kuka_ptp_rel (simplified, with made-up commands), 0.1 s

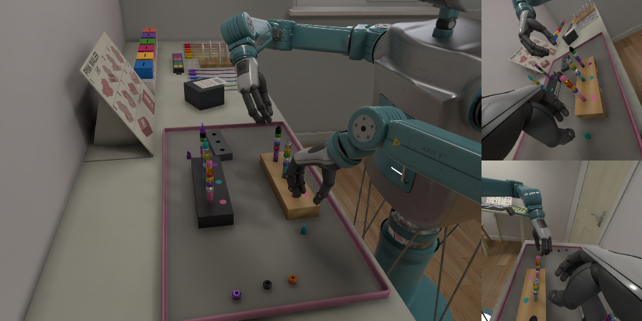R joints 99 37 -75 95 117 -66 3, 480 -42 194, -44 24 -87, 47 88 0, 28, tips 15 25 124, 24 68 126, 7 68 126. L joints 110 65 -97 133 80 -52 19, 437 164 110, 0 0 -100, -61 79 0, 24, tips 15 -27 125, 24 -66 125, 7 -67 125. Torso joints 204. Base. Camera 686 693 547, -17 -83 -54, -98 18 3

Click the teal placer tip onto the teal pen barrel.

R: PTP_REL {A1 0.05, A2 2.02, A3 0.34, A4 -0.10, A5 1.20, A6 -1.27, A7 -1.72}
R: GRIP(27.7)
L: PTP_REL {A1 -1.23, A2 0.04, A3 -1.39, A4 0.18, A5 -3.34, A6 1.22, A7 2.17}
